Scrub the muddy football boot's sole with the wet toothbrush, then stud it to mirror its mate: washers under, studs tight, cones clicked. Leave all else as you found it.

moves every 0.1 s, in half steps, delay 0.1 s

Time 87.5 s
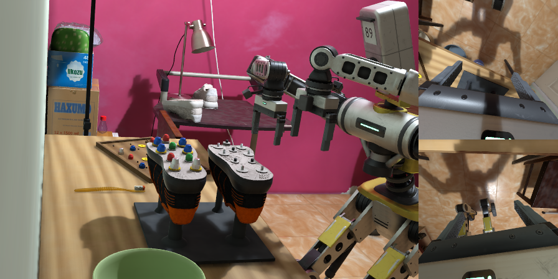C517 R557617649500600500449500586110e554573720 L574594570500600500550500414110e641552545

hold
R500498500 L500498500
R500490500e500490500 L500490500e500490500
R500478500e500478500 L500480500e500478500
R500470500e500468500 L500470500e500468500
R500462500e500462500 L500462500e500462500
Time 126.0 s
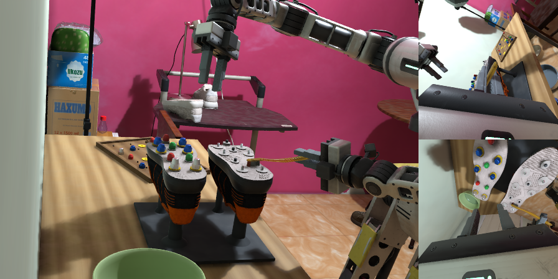C517 R506559536493588454565539565040e556520616 L563593538433509574519598506008e646572445

L418500478e422456494
L403500471e409442498
L446500483
L529500508
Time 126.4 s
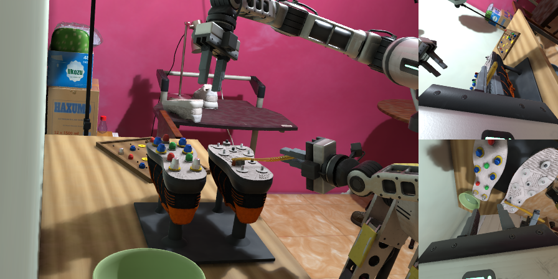C517 R505559536493588454565539565040e556520616 L552593535434509574519598505008e634565444

L586502522e575542498
L602502527e580534497
L562502518e545516498
L482500497e481490498
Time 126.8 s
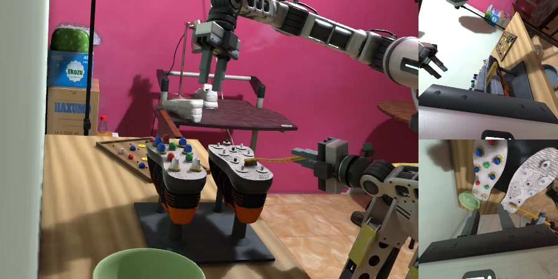C517 R506559536493588454565539565040e556520616 L562593538433509574519598506008e644570444

L424500480
L401500472
L438502482
L518500503
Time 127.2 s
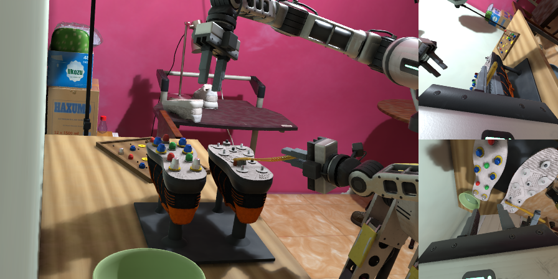C517 R505559536493588454565539565040e556521616 L550593535434509574519598505008e633564444

L582502522e566534494
L604502527e582538496
L566500520e556526500
L486500498e493502501
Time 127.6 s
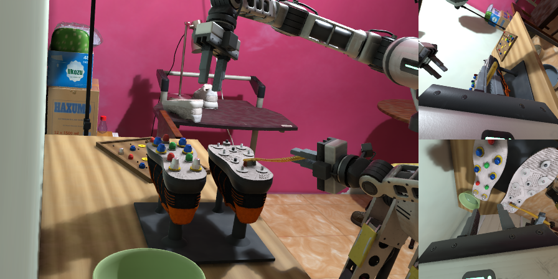C517 R506559536493588454565539565040e556520616 L561593538433509574519598505008e643569444

L425500481
L401502472
L438500482
L520500504
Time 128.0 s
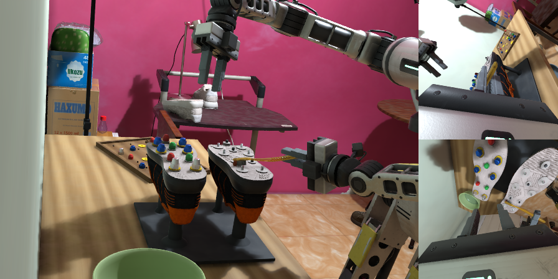C517 R505559536493588454565539565040e556521616 L550593535434509574519598505008e633564444

L579502519
L598502525
L579500523
L542500514
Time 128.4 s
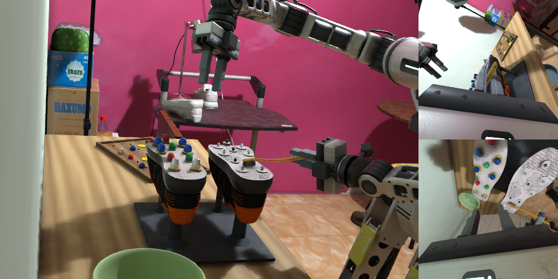C517 R506559536493588454565539565040e556521616 L561593537433509574519598505008e644571444

hold
hold
hold
L472502494501502498500e471484496
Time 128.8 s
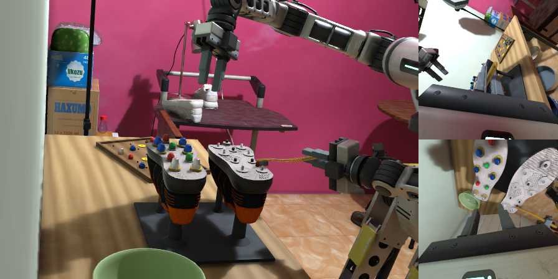C517 R505559536493588454565539565040e556521616 L566593539433509574519598506008e648572445

L443502486501504498500e437464495
L424502480502504496500e424452495
L412502473502502496500e420452503
L443500482e448468504
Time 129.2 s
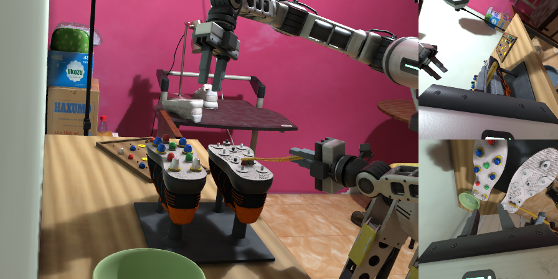C517 R505559536493588454565539565040e556520616 L556593537435508575519598506008e637566444

L518500503e516508498
L580502522
L604502527
L566500520e555526500
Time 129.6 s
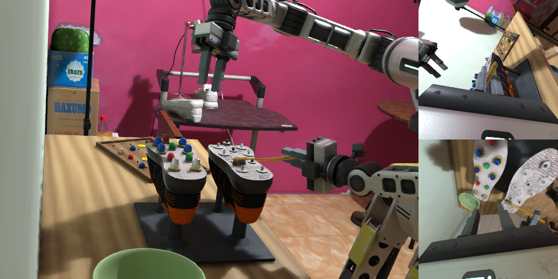C517 R505559536493588454565539565040e556520616 L556593536435508575519598506008e638567444

L486500498
L423502482
L401502472
L438500482
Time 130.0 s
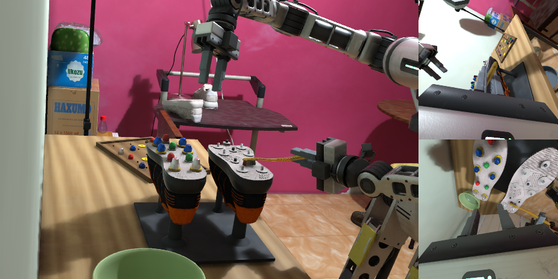C517 R506559536493588454565539565040e556521616 L556593537435508576519598506008e637566444

L518500503
L580502522
L604502527e587544496
L566500518e553522499
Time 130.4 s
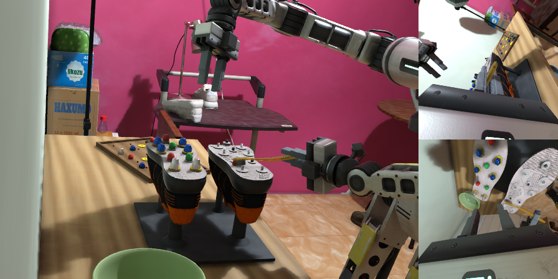C517 R505559536493588454565539565040e556521616 L556593536435508575519598505008e638566444

L486500498
L425502483
L401502472
L438500482
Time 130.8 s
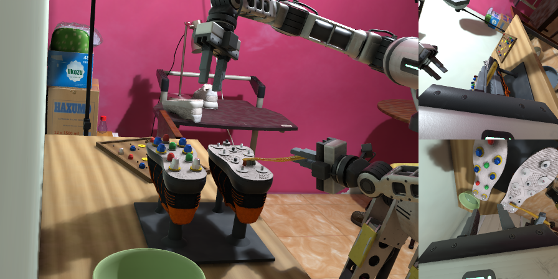C517 R506559536493588454565539565040e556520616 L556593537435508576519598506008e637565444

L518500503
L582502522
L604502527
L566500518
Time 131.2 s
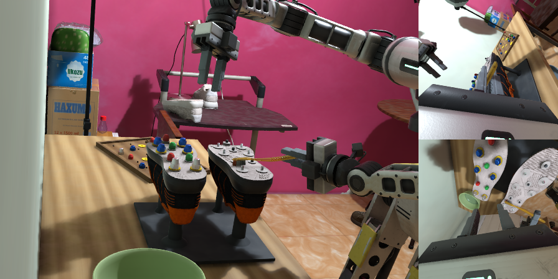C517 R505559536493588454565539565040e556520616 L556593537435509576520598505008e637566444

L486500498
L423500482
L401502472
L439500480
